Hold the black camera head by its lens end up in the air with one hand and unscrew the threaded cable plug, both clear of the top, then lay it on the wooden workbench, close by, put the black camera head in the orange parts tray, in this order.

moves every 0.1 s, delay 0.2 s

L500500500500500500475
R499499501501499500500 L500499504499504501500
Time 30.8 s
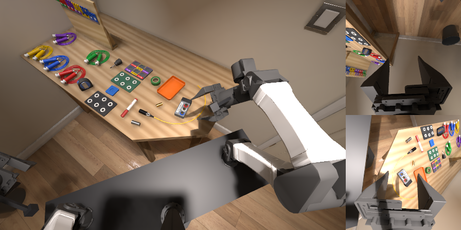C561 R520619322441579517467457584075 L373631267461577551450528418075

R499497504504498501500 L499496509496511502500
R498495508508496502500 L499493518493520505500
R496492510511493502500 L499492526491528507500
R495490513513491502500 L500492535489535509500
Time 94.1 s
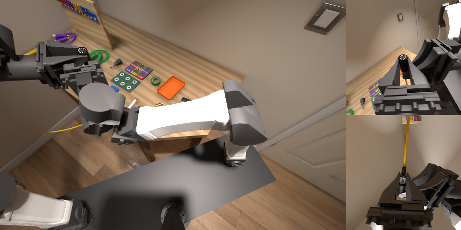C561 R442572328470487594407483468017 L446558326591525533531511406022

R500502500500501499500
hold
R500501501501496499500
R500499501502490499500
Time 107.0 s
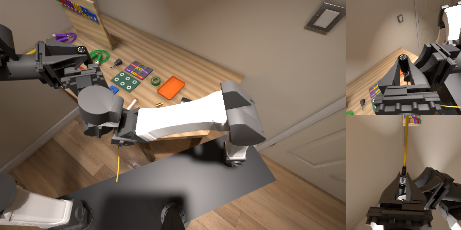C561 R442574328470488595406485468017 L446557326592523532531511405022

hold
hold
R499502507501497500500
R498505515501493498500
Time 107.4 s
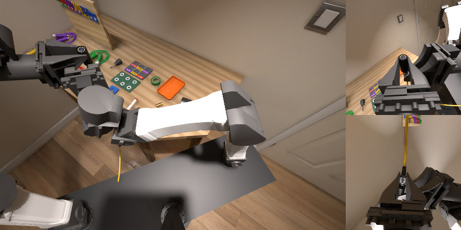C561 R442574328470488595406485468017 L446557326592523532531511405022

R497508524499486495500
R497510529496480492500
R498518531491476489500
R501526529485475487500
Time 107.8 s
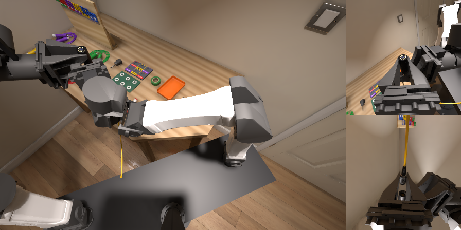C561 R441576335458489590410489457017 L446557326592523532531511405022

R507532529481477486500
R513533529478482486500
R521537535476489485500
R528541541474495483500
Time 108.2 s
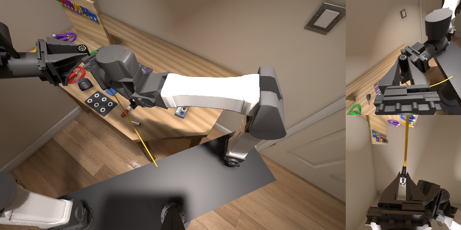C561 R438585340424513563436496423017 L444559330588528537535515407022

R531545546475498481500
R522542528477489483500
R520543518478483484500
R523549514478481484500
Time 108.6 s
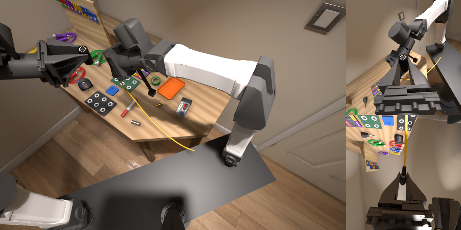C561 R445600351421548538449484415017 L446557327591525534532512406022

R527556506477480484500
R531561498477481483500
R533562490477483483500
R532562484476484484500
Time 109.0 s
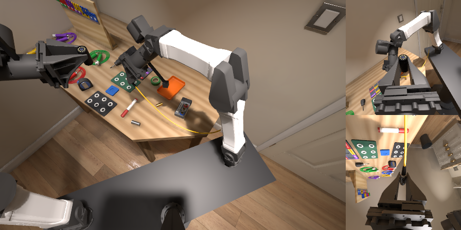C561 R454620355429570502466468412017 L446557326592523533531511406022

R528562481476486485500
R523562481478488487500
R516557485483490490500
R509551490488492494500
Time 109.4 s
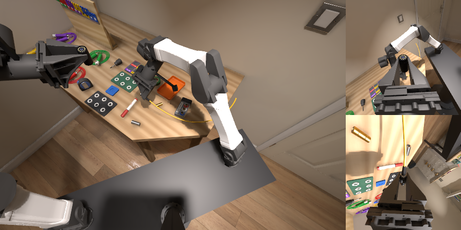C561 R465644349449579466475448418017 L446557326592523533531511406022

R503542494492494497500
R499535496494496499500
R499526498
R499518499498498500500
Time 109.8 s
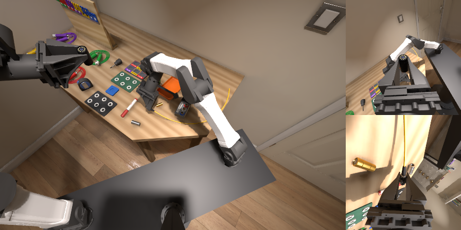C561 R469662346459576450478439424017 L446557326592523533531511406022

R499510500
hold
hold
hold
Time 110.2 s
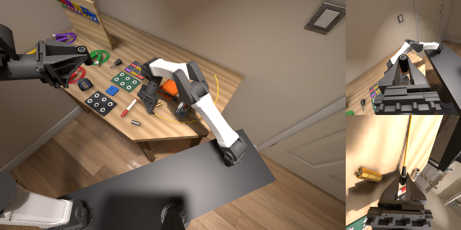C561 R468669346460575448480437425017 L446557326592523533531511405022

hold
R500501499
R499504499
R499506499
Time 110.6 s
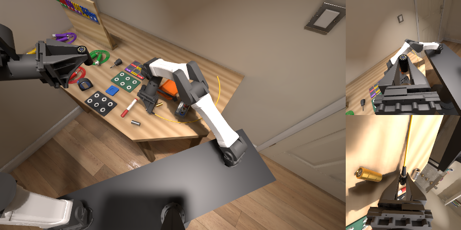C561 R468669346460575448480437425017 L446557326592523533531511405022

R500506499
R500506499
R500507499
R500499500 L500500500500500500500
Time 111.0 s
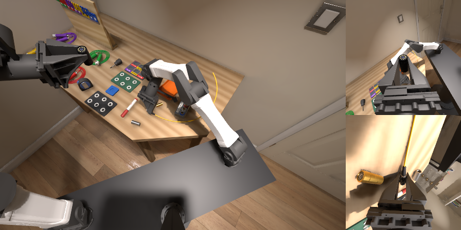C561 R468670345460575448480437425017 L446557326592523533531511405022

hold
hold
hold
hold
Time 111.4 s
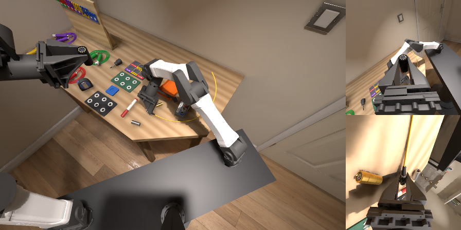C561 R468670345460574447480436426017 L446557327591524533531511406022

hold
hold
hold
hold
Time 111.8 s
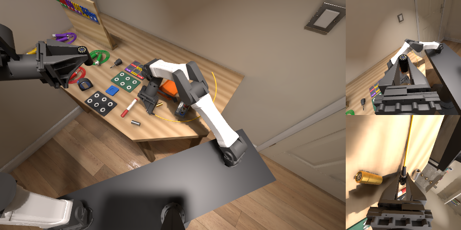C561 R468670345460574447480436426017 L446557327591524533531511406022

R500502501501500499515
hold
hold
hold
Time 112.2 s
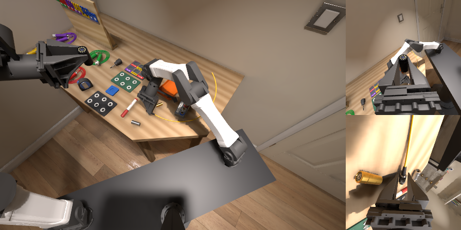C561 R468669344459574446479435427031 L446557327591524533531511406022

R502500505503499500500
R503490507503500500500
R505476508502503499500 L502502502501501501500
R509461509501509497500 L506510508501501504500
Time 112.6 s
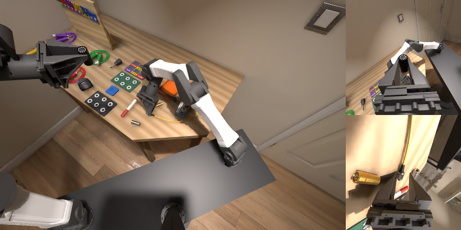C561 R468669345459574446479435427032 L446557327591524533531511406022

R515450509498517494540 L510521516502501509500
R522442507495524492540 L515533525503500514500
R529439503493530491535 L519543533505500518500
R534440499491533490500 L523550538506501521500
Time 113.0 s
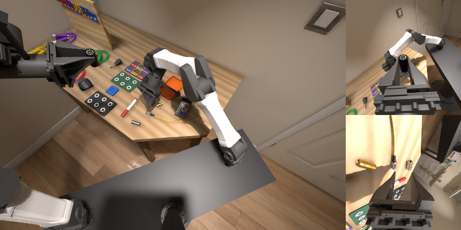C561 R472653348454575452466435432051 L449563331589531533530514406022

R538443494490535490500 L525554541507501522500
R540448490489536490500 L527556542508500523500
R540454486489537491500 L528556542508500523500
R538461482489537492500 L529555542509500522500
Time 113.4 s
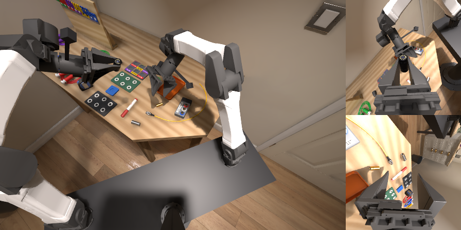C561 R484631347445576465434435462075 L457583346578552536523529407022

R537468478488537493500 L530555542510499522500
R536475476488536495500 L530554541511499521500
R535482475488536496500 L531553540511498521500
R533488474488537497500 L533553540512498521500
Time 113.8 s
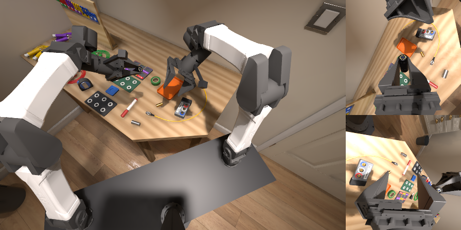C561 R499617341440578482420440508075 L468604361559568544514545412022

R531496473488537497500 L533552538513498520500
R529504473489536498500 L536552535513498519500
R526509475489535500500 L538554533514497519500
R521513479491531501500 L537556531514496518500
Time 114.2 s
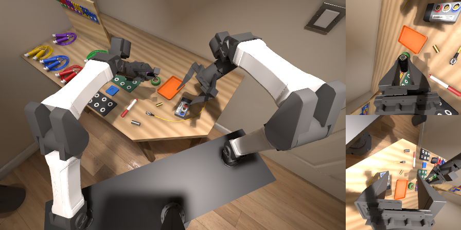C561 R511613331439579500433448553075 L480625376537574556501560420022

R517514484492526501500 L535554528513497516500
R512513489494520501500 L530549523511497512500
R508509493496513501500 L522541518508498508500
R504505496498507500500 L513532514505499504500
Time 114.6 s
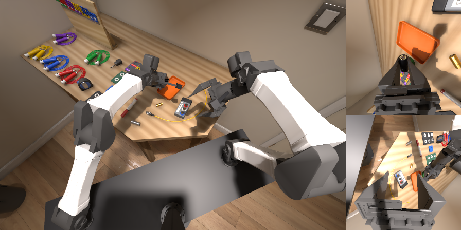C561 R519617323440579514459456580075 L493646387518570569490571430022

L507521510503499502500
L504510506
hold
hold
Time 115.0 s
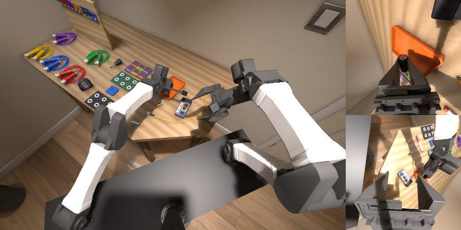C561 R520619322441579517467458584075 L498658391512568573486574434022

hold
L501503501501500498500
L502509500501500497500
L503514500500500496500
L502513502501500496500
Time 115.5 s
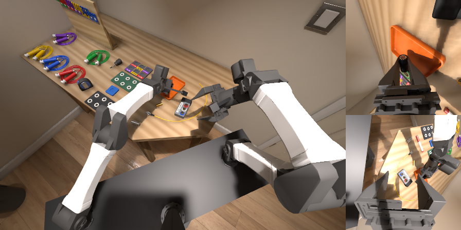C561 R520619322441579517467457584075 L498659391512567573487574434022

L503510502
L501509502
L500505502
L501503502
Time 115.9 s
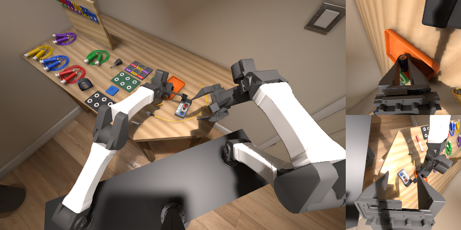C561 R520619322441579517467457584075 L498665391515567572489574434022

hold
hold
hold
L500503500499500500511
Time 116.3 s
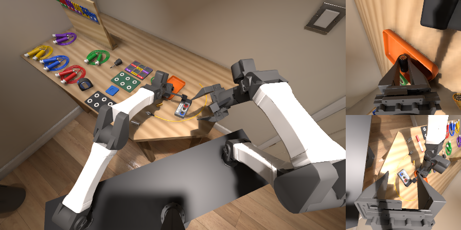C561 R520619322441579517467457584075 L498666391515566573490575435022

hold
hold
hold
L498501495
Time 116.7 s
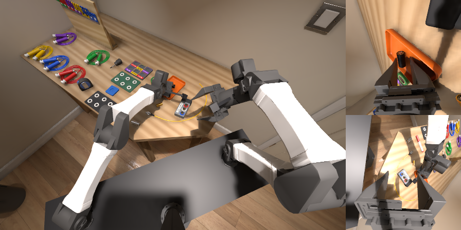C561 R520619322441579517467457584075 L499665392516565574490576435033

L498493493
L496479489
L494463486
L491453479500500500540
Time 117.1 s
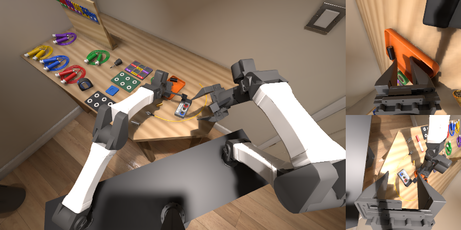C561 R520619322441579517467457584075 L498663391515566573490575434033

L486450470500500500540
L480455461500500500531
L476461454
L475471451
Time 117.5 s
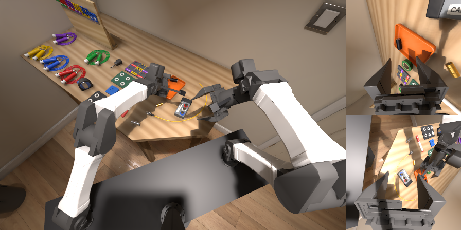C561 R520619322441579517467457584075 L494646382515567573490574434074

L477480453
L480488461
L484492470
L489495480
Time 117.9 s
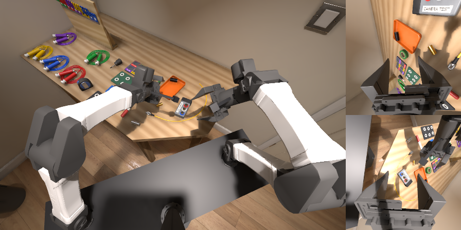C561 R520619322441579517467457584075 L485636364515567573490575434074

hold
hold
hold
hold
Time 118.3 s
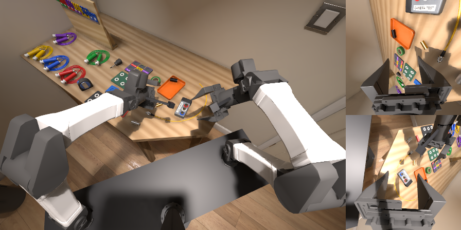C561 R520619322441579517467457584075 L482635358515567573490574434074

hold
hold
hold
hold
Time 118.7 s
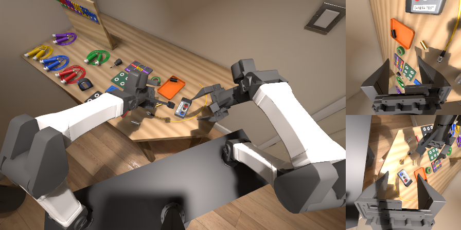C561 R520619322441579517467457584075 L482635358515567573490574434074

hold
hold
hold
hold
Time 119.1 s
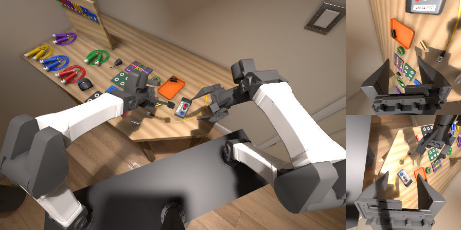C561 R520619322441579517467458584075 L482635358515567573490574434074

done
